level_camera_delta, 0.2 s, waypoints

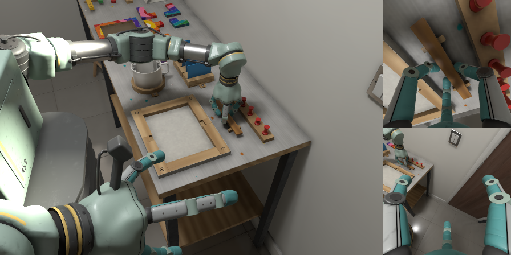R -10 394 235, 72 48 51, 50 16 -85, 142, tips 0 -82 147, 71 41 147, -71 41 147. L 119 769 804, 0 100 0, 92 0 39, 30, tips 0 24 146, 19 -13 145, -19 -13 145. Base. Camera 790, 0 72 70, 100 -1 0

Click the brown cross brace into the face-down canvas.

R500500500500500500500 L500498500500500500485t500495499i499502499m501502499 B500500500
